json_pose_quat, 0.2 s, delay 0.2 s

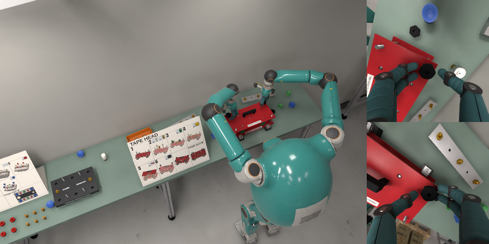R 493 -151 978, 0 1 -100, 65 -76 0, 39, tips 0 -28 145, 12 28 146, -12 28 146. L 494 92 978, 1 1 -100, 90 43 1, 40, tips 0 29 145, 12 -28 146, -12 -28 146. Base. Camera -490 720 2639, 52 -18 -83, -38 -93 -4
{"right": {"position": [0.493, -0.151, 0.978], "rotation": [0.002, -0.938, -0.346, -0.003], "gripper": 0.039, "thumb": [0.000, -0.028, 0.145], "index": [0.012, 0.028, 0.146], "middle": [-0.012, 0.028, 0.146]}, "left": {"position": [0.494, 0.092, 0.978], "rotation": [0.003, 0.535, 0.845, 0.006], "gripper": 0.040, "thumb": [0.000, 0.029, 0.145], "index": [0.012, -0.028, 0.146], "middle": [-0.012, -0.028, 0.146]}, "base": [0.000, 0.000, 0.000]}

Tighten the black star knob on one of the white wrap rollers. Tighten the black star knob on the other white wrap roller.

{"right": {"position": [0.493, -0.152, 0.978], "rotation": [0.002, -0.675, -0.738, -0.002], "index": [0.012, 0.027, 0.146], "middle": [-0.012, 0.027, 0.146]}, "left": {"position": [0.492, 0.092, 0.978], "rotation": [0.005, 0.089, 0.996, 0.004], "thumb": [0.000, 0.028, 0.145]}}
